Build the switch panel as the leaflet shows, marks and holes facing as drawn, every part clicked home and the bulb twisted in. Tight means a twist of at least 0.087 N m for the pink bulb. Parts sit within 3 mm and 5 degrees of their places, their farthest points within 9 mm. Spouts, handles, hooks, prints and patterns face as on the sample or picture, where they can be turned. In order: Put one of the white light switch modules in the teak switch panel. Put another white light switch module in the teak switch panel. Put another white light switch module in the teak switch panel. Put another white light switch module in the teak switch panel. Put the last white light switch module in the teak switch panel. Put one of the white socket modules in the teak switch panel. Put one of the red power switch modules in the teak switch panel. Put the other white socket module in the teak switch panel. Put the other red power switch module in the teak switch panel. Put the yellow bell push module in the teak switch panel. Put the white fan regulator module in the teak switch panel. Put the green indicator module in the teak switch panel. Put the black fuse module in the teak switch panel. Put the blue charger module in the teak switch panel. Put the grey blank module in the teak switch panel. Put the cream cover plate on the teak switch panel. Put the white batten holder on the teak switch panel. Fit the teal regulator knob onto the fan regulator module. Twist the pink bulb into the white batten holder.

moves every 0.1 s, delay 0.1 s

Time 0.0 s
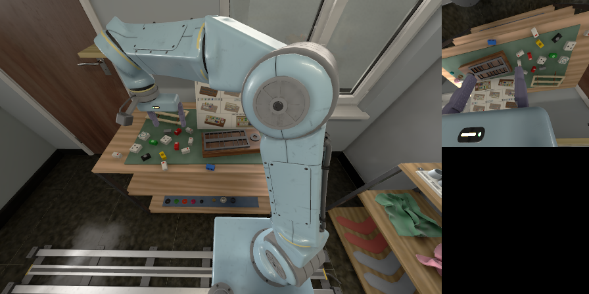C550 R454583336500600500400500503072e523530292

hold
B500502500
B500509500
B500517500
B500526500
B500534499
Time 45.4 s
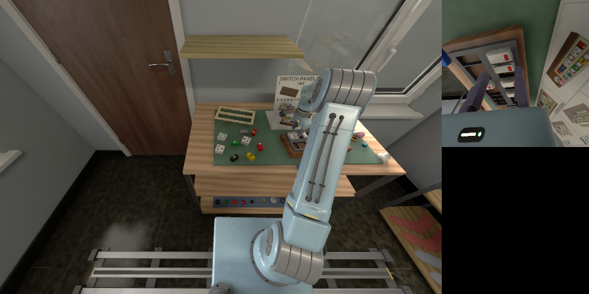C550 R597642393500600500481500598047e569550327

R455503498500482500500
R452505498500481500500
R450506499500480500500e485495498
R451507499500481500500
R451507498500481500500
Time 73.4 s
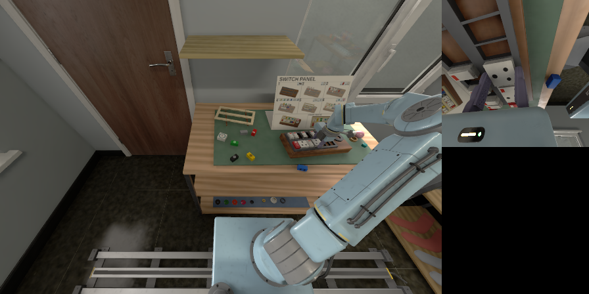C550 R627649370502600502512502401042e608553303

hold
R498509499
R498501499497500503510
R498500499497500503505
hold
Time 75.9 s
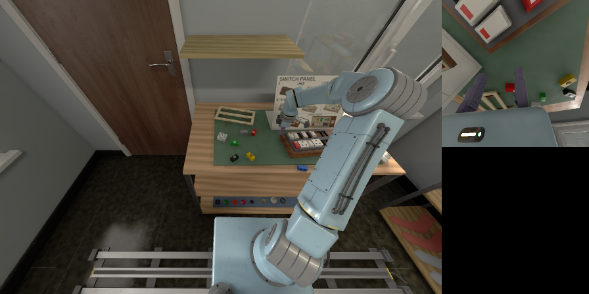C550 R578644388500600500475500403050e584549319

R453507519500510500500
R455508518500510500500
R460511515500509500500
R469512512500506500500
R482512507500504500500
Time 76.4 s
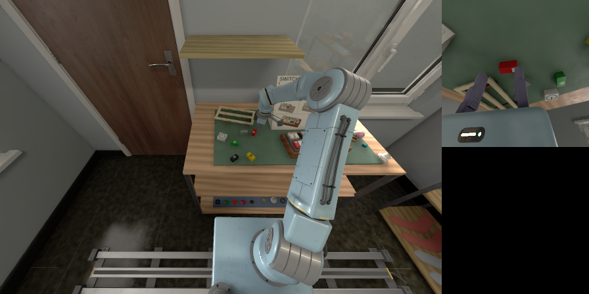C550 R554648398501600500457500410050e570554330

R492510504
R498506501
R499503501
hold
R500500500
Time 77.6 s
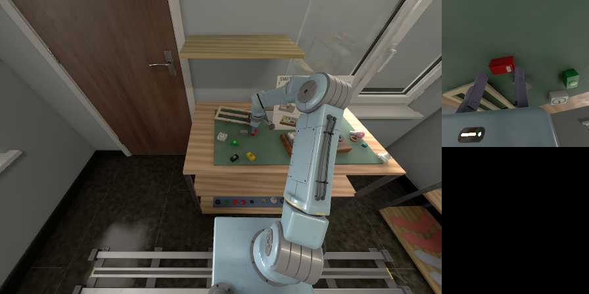C550 R549657400500600500453500412050e567559336

R500505501500500500460
R500501500500500500460
R501500499500500500460
R500500500500500500490
R500500500500500500490
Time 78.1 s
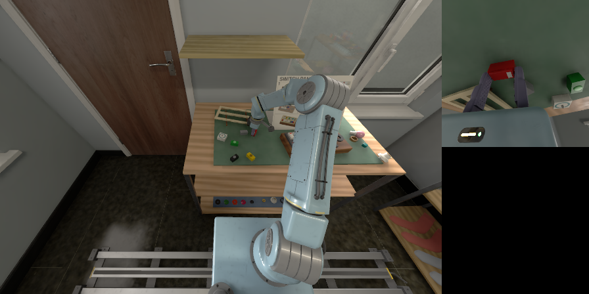C550 R549659400500600500453500412041e568560336

R500499500500500500490
R500494500
R501487500
R504477500500503500500
R509469499500507500500
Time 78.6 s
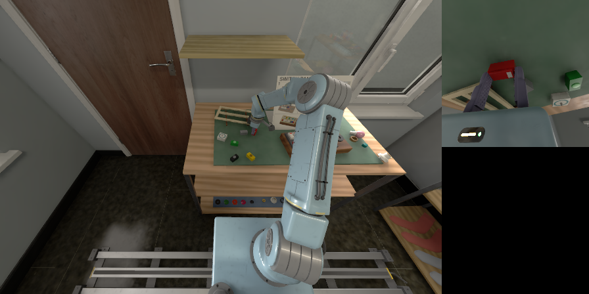C550 R549656400500600500453500412041e567558335

R519466496500514500500
R530469494500522500500
R541478493500529500500
R545488493499533500500
R547495492499535500500e515497490
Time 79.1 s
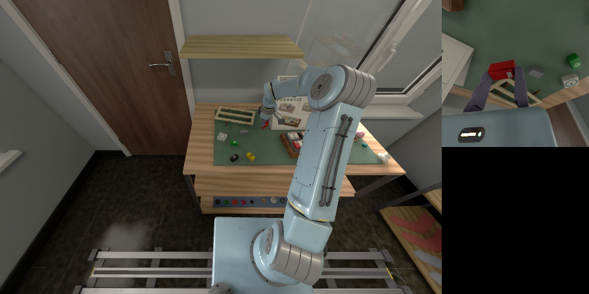C550 R562640398500600501427500432041e570550326

R547499492500535500500
R548500492500535500500
R547500492500534500500
R547500491500534500500
R548500491499535500500
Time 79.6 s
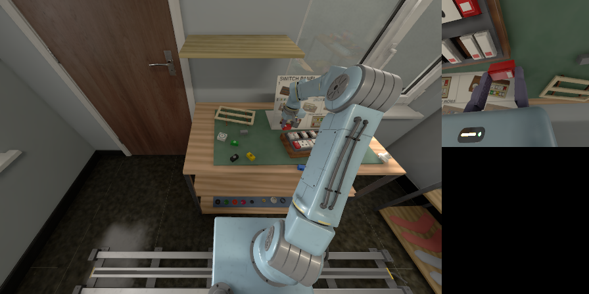C550 R588639393500600500400500491041e577549322

R547500492499535500500
R547500492500535499500
R547500491500534499500
R548500491500535500500
R546499492500534500500
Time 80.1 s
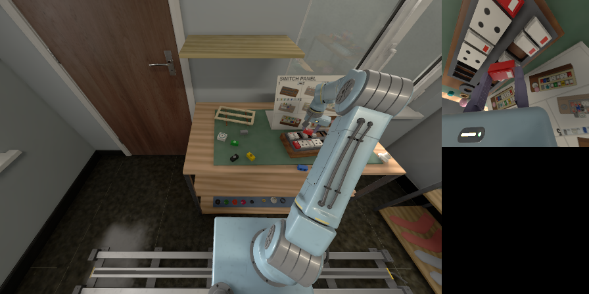C550 R614639388500600500417500555041e584551321

R547500492500534500500
R545501492500533500500
R542502492500532500500
R534503494500526500500
R528504495500520500500
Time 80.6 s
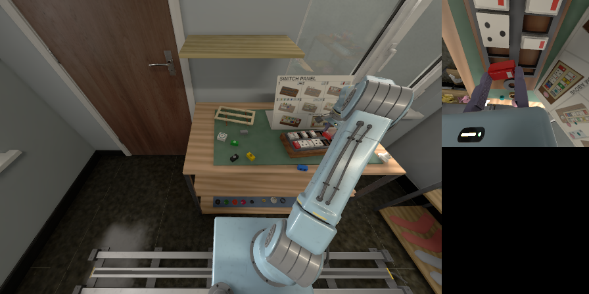C550 R638639384500600500466500594041e592558323

R518505496500513500500
R509506498500507500500
R503504500
R501502500500501500500
hold
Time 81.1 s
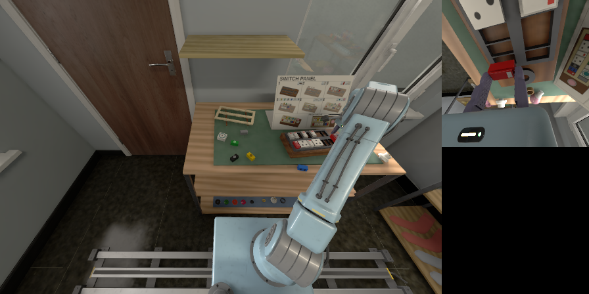C550 R647641382500600500488500599041e596562325

hold
hold
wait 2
R500505500
R500511500
R500515500
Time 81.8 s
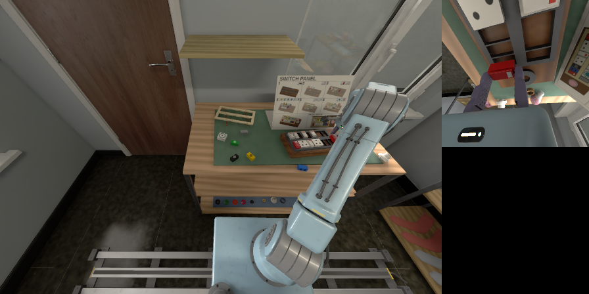C550 R647643382500600500488500599041e596562325

R500515500
R500517500
R500518500
R500516501
R499521501
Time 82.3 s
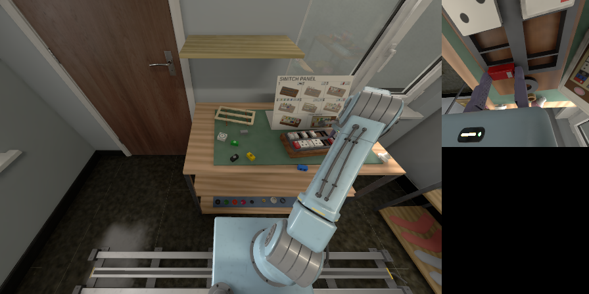C550 R648649382501600500488500599041e598565327

hold
R499522501
hold
hold
R500511501
R499502501501500501510e504498496
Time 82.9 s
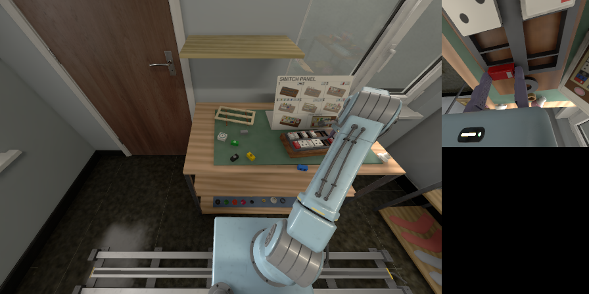C550 R648649383501600499488501599041e597565328

R499500501501500501506
R500499500
hold
hold
R500500501
R500498502
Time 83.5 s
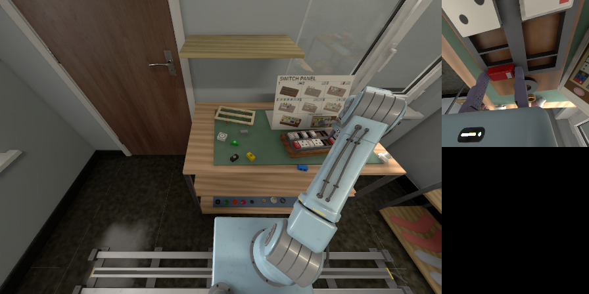C550 R647649382500600500488500599047e598565326

R500492502
R499485500
R496484499500499500500
R491486499500498500500
R479490497500497500500
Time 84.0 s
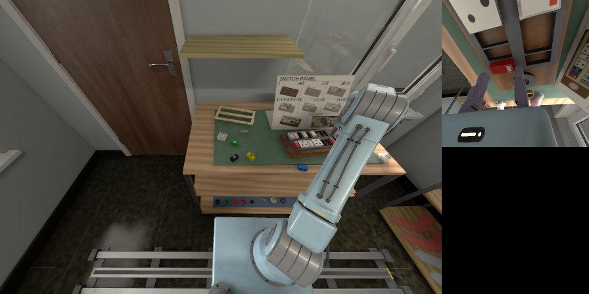C550 R646644382500600500488500599047e597563325

R466494494500496500504
R456497493500494500500
R451500492499493500500
R448502492499493500500
R448502492500493500500
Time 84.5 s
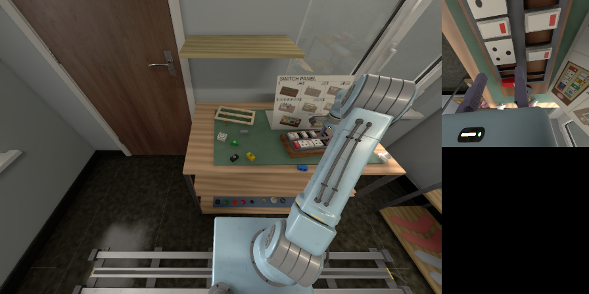C550 R627641380500600500479500598051e585551321

R449503491500493500500
R449503491500494500500
R449503492500494500500
R448503492499493500500
R448503491499493500500
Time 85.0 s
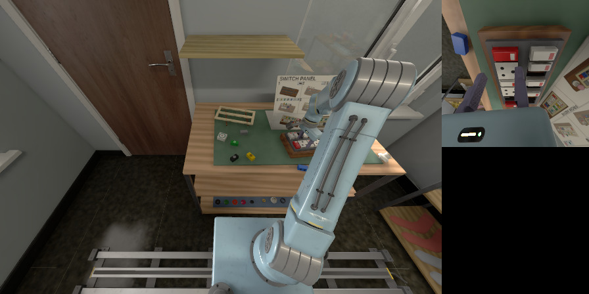C550 R599642375501600501467500594051e571542316

R448504491500493500500
R447503491500493500500
R449503492500493501500
R448504492500493501500
R448504492500493500500e482496497
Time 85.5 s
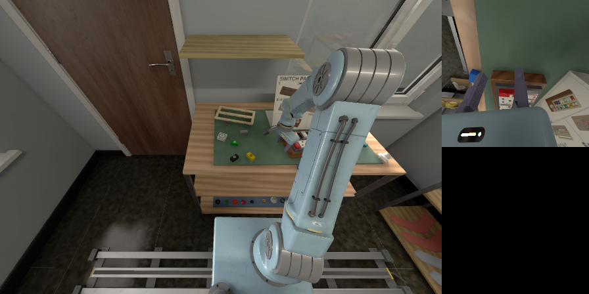C550 R571644371500600500455500589051e558537312

R448506492500493500500
R451508491499493500500
R456510493499494500500
R464512494500495500500
R477513496
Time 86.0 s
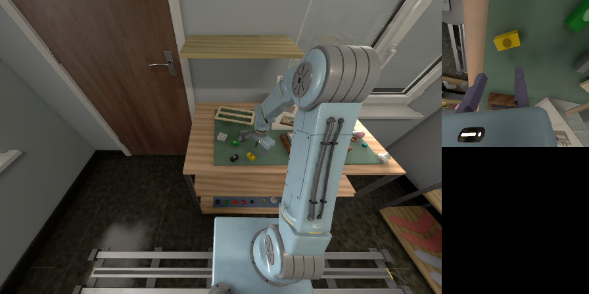C550 R544648367501600500444501583051e547536312

R490510498
R497506500500499501500
hold
R500501500500500500500
hold
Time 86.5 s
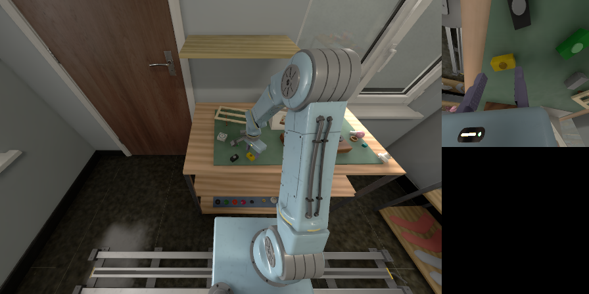C550 R537652365500600500441500581051e544538314

hold
hold
R500508500
R500516500500499500500
R500515500
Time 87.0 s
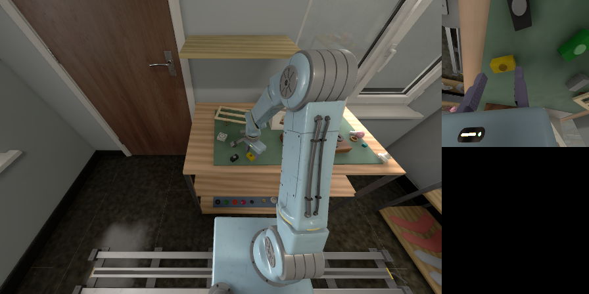C550 R537656365500600500441500581051e544539317

R501509499
R500504499
hold
R500500500
R500500500500500500460
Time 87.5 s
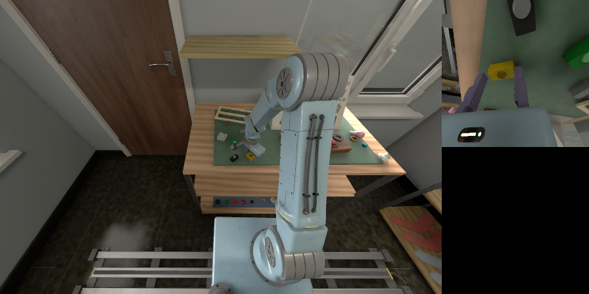C550 R537658365500600500441500580051e544541318

R500500500500500500460
R500500500500500500460
R500500500500500500460
R500500500500500500490
R500500500500500500490
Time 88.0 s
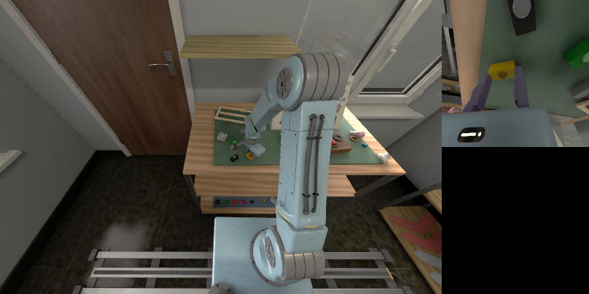C550 R537658365500600500441500581041e544541318

R500499500500500500490
R501494500
R503488501
R514482506500503500500
R527479511500506500500
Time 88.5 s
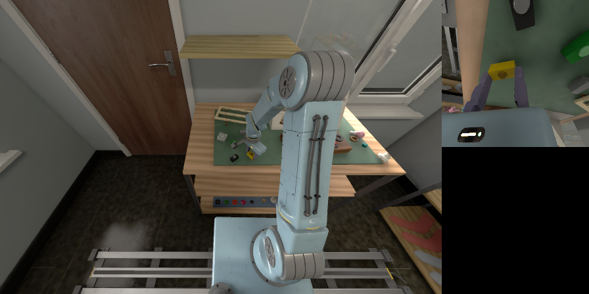C550 R539655366500600500441500581041e544539317

R538479516500508500500
R545483518500509500500
R549486520500510500500
R550489520500510500500
R550490521500511500500
